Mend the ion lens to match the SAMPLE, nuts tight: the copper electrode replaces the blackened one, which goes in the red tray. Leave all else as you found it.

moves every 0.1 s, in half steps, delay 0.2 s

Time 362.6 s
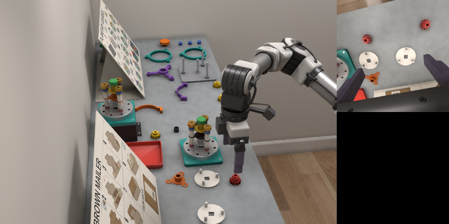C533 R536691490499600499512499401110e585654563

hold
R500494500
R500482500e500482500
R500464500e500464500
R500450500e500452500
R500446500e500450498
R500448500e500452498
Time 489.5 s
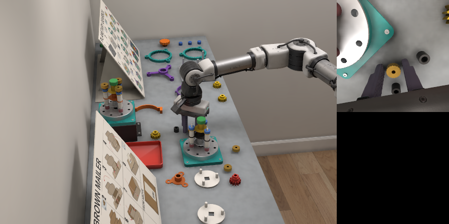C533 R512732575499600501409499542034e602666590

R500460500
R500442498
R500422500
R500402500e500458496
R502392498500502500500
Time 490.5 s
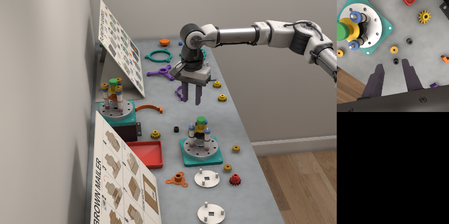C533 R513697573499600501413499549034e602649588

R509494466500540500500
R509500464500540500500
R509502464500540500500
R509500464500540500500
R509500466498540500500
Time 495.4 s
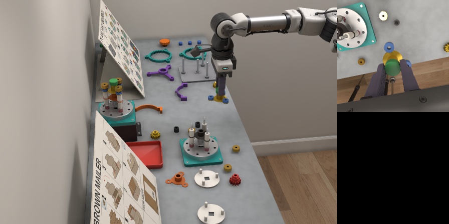C533 R537698582499600501489499599027e628646593

R502596502500500500500
R500578500
R500560500
R500538498
R500524500
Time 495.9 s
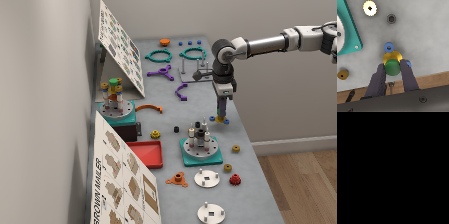C533 R538721584499600500489500599027e628657595

R500514500
R500512500
hold
hold
R500504500498500500511
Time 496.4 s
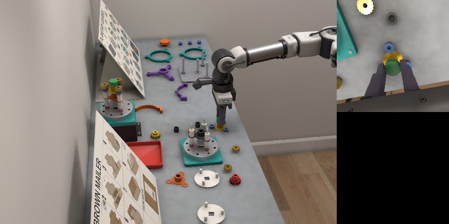C533 R538726583499600501489499599027e628659595

hold
hold
hold
hold
hold
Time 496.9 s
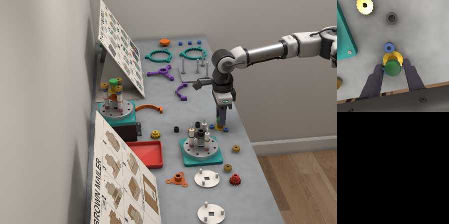C533 R538727583499600500489500599038e628660595

R500492500
R500480500
R500462500
R500444500
R498426498
R496408492
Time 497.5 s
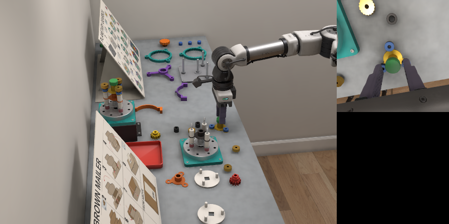C533 R538722583499600500489500599038e629656595

R487408476500500500491
R475422457
R460448435
R449472418
R445488406
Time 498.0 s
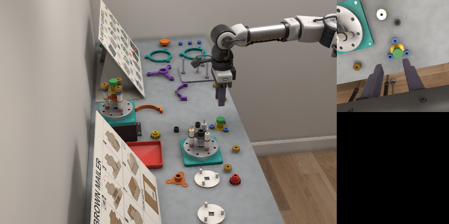C533 R535701577499600500489500599029e623646592

R443498404
R447504412
R453510424500500500500
R466522443
R481536467
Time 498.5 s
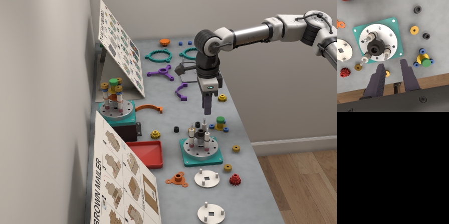C533 R521699555499600500489500599029e605644587

R492544486
R496538494
R500526498
hold
hold
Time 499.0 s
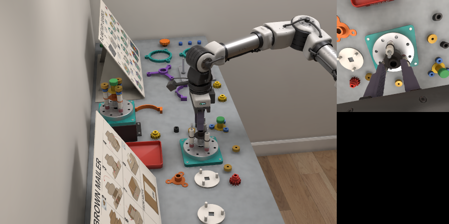C533 R517708548499600500489500599029e600647586

hold
R500506500
R500514500
R500520500
R500522500
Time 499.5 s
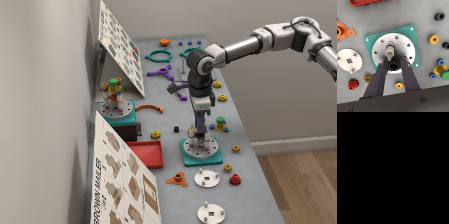C533 R517710548499600500489500599029e600648587

R500522500502500500500
R500520500
R500512500
hold
hold
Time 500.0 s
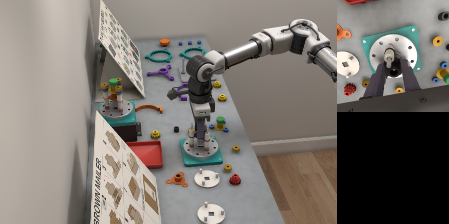C533 R517714548499600501489499599029e600650587

R500500500500500500471
hold
hold
hold
hold
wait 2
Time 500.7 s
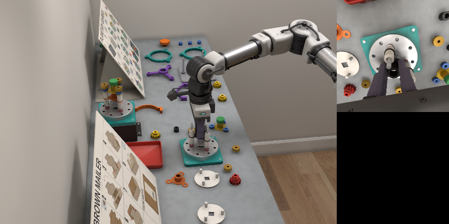C533 R517714548499600501489499599021e600650587

hold
R500486500
R500472500
R500460500
R500454500
R500452500
R500452500
R498452500
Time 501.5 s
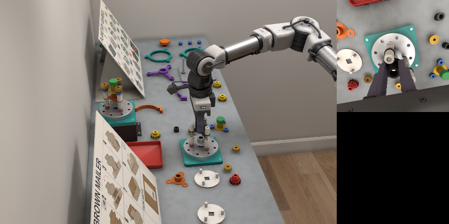C533 R517706548499600501489499599021e600645586

R492452500
R474462497
R454476496
R426488492
R406496491
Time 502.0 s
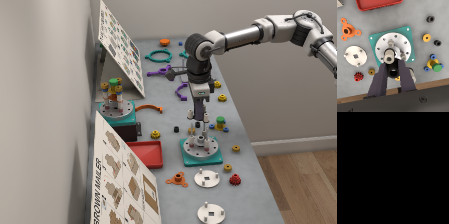C533 R514696548499600500489500599021e596641583

R394500488
R388500488500500502500
R390506488
R398516489
R418540491
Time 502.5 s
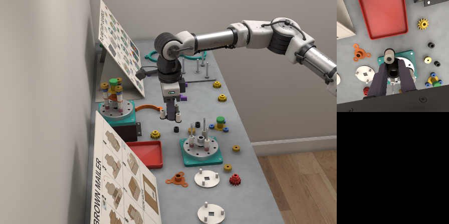C533 R490695545500600500489500599021e574644569

R440560494
R466578499
R486580500
R498564500
R500544500
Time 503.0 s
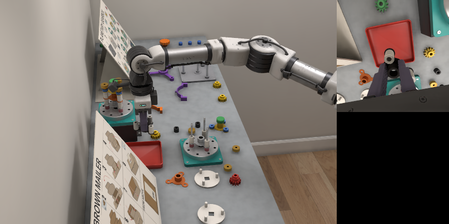C533 R474708544499600500489500599021e563653560

R500522500
R500508500
hold
hold
hold
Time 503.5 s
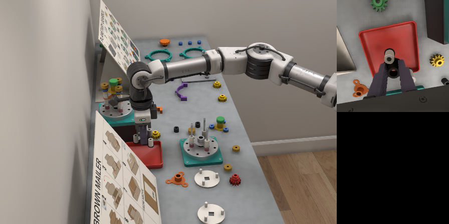C533 R474716544499600500489500599021e563656560

R490504498
R482512495
R484532495
R492550498
R498558502
R500552500
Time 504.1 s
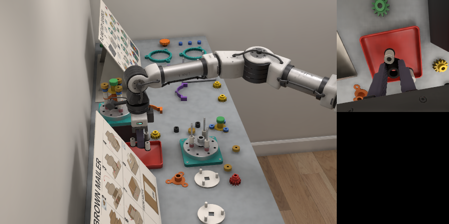C533 R471722543499600500489499599021e561660558

R502538500
R500522500
R500514500
R500512500
hold
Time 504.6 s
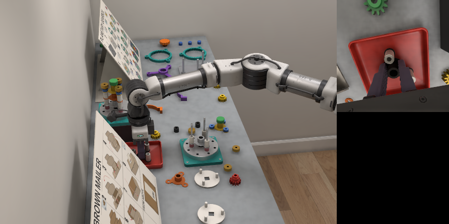C533 R471730543499600500489500599021e560664558

hold
R500504500498500500510
R500504500498500500508
hold
hold
R500498500
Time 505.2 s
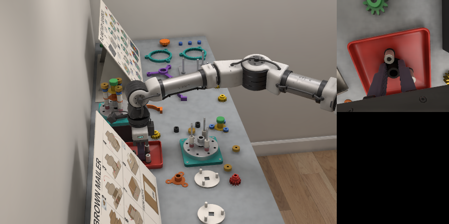C533 R471731543499600500489500599025e560665558

R500488500
R500472500
R500454500
R500442500
R500424500
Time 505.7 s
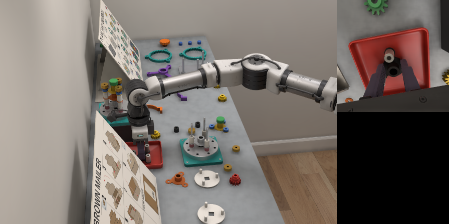C533 R471728543499600500489500599029e561662558

R502410500500500500505
R506402494500506500500
R512408488500512500500
R523432477500520500500
R533458469500528500500
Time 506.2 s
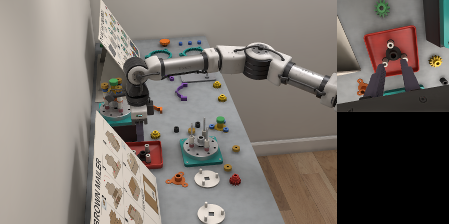C533 R472707542499600500492500600029e562651557

R541482463500536498500
R545494458500540498500
R547500456500540498500
R547500456500540500500e521490521
R547500458500542500500
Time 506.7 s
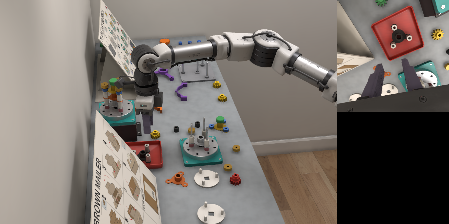C533 R481699534499600500520500598034e568645563

R545500456500542500500
R545500456498542500500
R545502456498540498500
R545506458500538498500
R541514461500536500500
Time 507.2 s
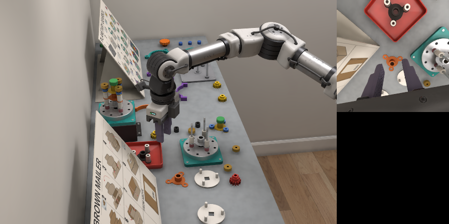C533 R492699523498600500553501585034e573642567

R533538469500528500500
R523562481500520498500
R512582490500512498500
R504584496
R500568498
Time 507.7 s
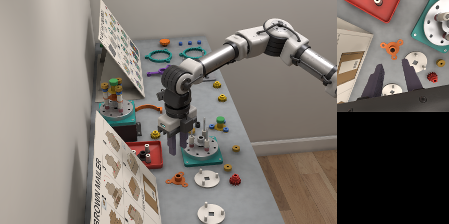C533 R501708515499600500573500569034e574643568

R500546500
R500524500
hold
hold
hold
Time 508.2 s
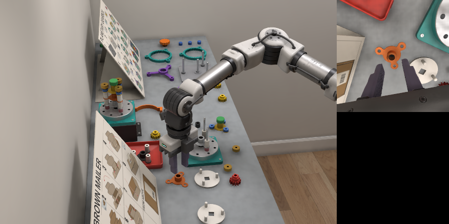C533 R501721514499600500573500568034e573648569

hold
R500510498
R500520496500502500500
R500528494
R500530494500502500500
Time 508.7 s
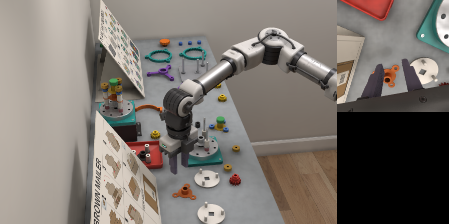C533 R501722514499600500573500568034e572649569

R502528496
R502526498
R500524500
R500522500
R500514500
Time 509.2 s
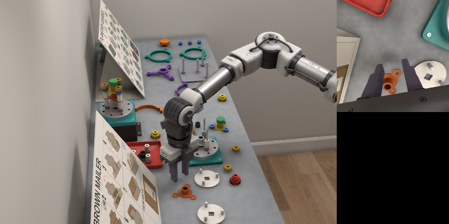C533 R501729513499600500574500567034e571653568

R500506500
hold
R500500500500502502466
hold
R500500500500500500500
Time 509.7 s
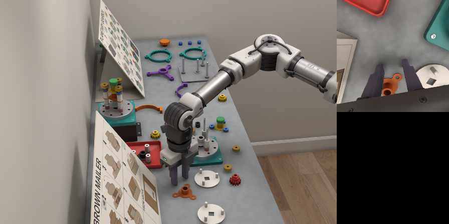C533 R501732513499600500574501567034e571653568

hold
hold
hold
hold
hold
